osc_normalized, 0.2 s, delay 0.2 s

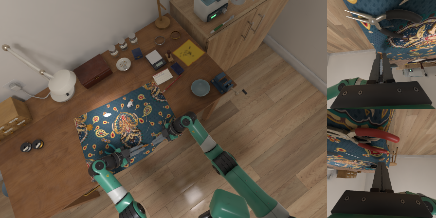R 528 66 779, 6 78 -62, -100 7 0, 0. L 534 141 789, 7 -73 -68, 100 9 0, 6. Base. Camera 359 4 1697, 32 -7 -95, -47 -88 -10

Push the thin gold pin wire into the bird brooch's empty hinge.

[0.000, -0.031, -0.006, 0.000, 0.000, 0.000, 1.00, 0.000, 0.000, 0.000, 0.000, 0.000, 0.000, 0.92, 0.000, 0.000, 0.000]
